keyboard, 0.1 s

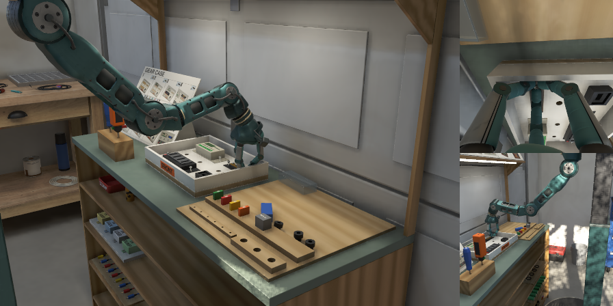R 43 505 1344, -5 99 9, -100 -5 -2, 7, tips 0 -11 152, 10 6 152, -11 6 152. Base. Camera 1389, 0 32 95, 100 1 0

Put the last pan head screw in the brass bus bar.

> z4 middle -1 1 0
